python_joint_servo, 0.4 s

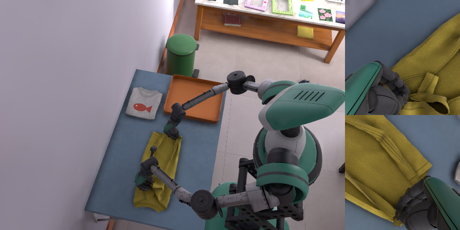R joints 57 39 -72 81 58 -73 41, 487 -180 30, -48 1 -87, 87 1 -48, 0, tips 15 43 123, 21 55 126, 4 52 124, -13 48 122, -28 51 109. L joints 70 21 -86 57 67 -67 41, 558 115 38, -46 0 -89, -89 -1 46, 0, tips 15 -47 121, 21 -55 125, 4 -55 125, -12 -50 122, -28 -53 109. Torso joints 305. Base. Camera 347 862 1705, 9 -57 -81, -98 -21 4
right.servo_j([0.987, 0.683, -1.257, 1.420, 1.011, -1.271, 0.721])
right.gripper.move(0.000)
right.move_thumb(0.015, 0.043, 0.123)
right.move_index(0.021, 0.055, 0.126)
right.move_middle(0.004, 0.052, 0.124)
right.move_ring(-0.013, 0.048, 0.122)
right.move_little(-0.028, 0.051, 0.109)
left.servo_j([1.229, 0.369, -1.506, 1.001, 1.175, -1.173, 0.709])
left.gripper.move(0.000)
left.move_thumb(0.015, -0.047, 0.121)
left.move_index(0.021, -0.055, 0.125)
left.move_middle(0.004, -0.055, 0.125)
left.move_ring(-0.012, -0.050, 0.122)
left.move_little(-0.028, -0.053, 0.109)
torso.move(0.305)
base.move(0.000, 0.000, 0.000)

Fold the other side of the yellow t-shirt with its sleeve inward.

right.servo_j([0.990, 0.675, -1.258, 1.406, 1.017, -1.278, 0.714])
right.move_thumb(0.017, 0.059, 0.117)
right.move_index(0.020, 0.044, 0.121)
right.move_middle(0.004, 0.048, 0.122)
right.move_little(-0.028, 0.050, 0.109)
left.servo_j([1.226, 0.356, -1.503, 0.972, 1.184, -1.173, 0.690])
left.move_thumb(0.017, -0.057, 0.117)
left.move_index(0.020, -0.046, 0.121)
left.move_middle(0.004, -0.051, 0.123)
